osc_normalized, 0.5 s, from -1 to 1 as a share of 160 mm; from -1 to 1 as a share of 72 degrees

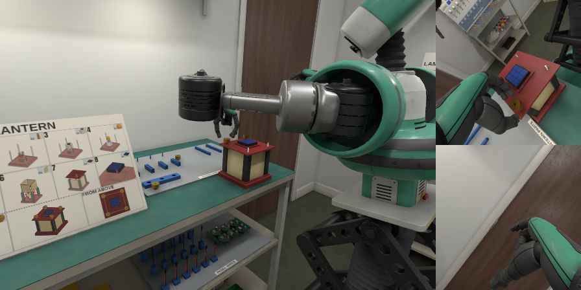R 564 -382 329, 65 0 -76, 76 -1 65, 72, tips 16 -12 123, 15 106 123, 6 44 74, -10 40 66, -21 39 59. L 501 131 173, 0 -1 -100, 35 94 -1, 36, tips 15 -21 124, 24 -72 126, 6 -73 125, -10 -40 66, -21 -39 59. Base. Camera -177 728 416, 73 -61 -30, -63 -78 4

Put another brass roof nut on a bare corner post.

[0.000, 0.000, 0.000, 0.000, 0.000, 0.000, -0.49, 0.000, 0.000, 0.000, 0.000, 0.000, 0.000, 0.000, 0.000, 0.000, 0.000, 0.000, 0.000, 0.000, 0.000, 0.000, 0.284, 0.085, -0.009, 0.000, 0.002, 0.272, 0.25, 0.000, 0.000, 0.000, 0.000, 0.000, 0.000, 0.000, 0.000, 0.000, 0.000, 0.000, 0.000, 0.000, 0.000, 0.000, 0.000, 0.000, 0.000]
